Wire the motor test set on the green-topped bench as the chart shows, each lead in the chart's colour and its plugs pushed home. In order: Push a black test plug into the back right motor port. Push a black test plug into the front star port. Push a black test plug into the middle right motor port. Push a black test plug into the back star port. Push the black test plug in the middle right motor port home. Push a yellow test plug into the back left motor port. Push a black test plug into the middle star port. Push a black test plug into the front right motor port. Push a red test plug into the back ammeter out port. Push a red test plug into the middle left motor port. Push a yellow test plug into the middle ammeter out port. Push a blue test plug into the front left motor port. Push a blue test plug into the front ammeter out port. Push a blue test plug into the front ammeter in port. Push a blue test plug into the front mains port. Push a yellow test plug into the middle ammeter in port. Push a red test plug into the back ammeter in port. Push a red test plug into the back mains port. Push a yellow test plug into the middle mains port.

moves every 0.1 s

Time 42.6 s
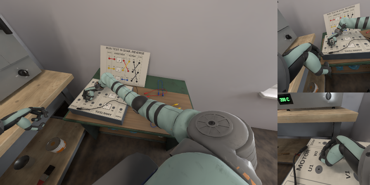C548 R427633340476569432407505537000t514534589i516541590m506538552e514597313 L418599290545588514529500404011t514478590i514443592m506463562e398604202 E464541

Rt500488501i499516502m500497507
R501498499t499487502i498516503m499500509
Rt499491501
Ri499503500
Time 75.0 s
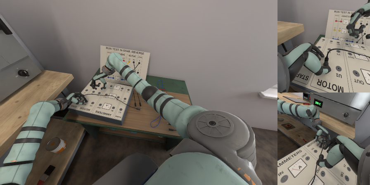C548 R450612347502588453400499494012t514522590i514557592m505537563e526590324 L427629340570566529539499408009t515476591i514445592m505464562e417607233 E464541

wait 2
Lt500496500i501505500
hold
Li501505500
Lt500498500i500505500
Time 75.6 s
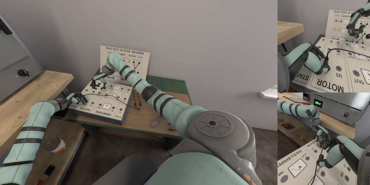C548 R450612347502588453400499494012t514522590i514557592m505537563e526590324 L427629340570566529539499408003t515473591i515449592m505464562e417607233 E464541

Li500505500
Lt500498500i500505500
Lt500497500i501505500
Lt500499499i500502499
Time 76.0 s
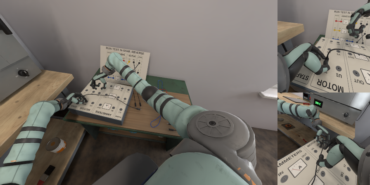C548 R450612347502588453400499494012t514522590i514557592m505537563e526590324 L427629340570566529539499408001t515472592i515453593m505464562e417607233 E464541

Lt500495496i501505496m500500499
Lt501491494i502508494m500500497
Lt501490494i502509494
Lt502489495i502511494m500500497
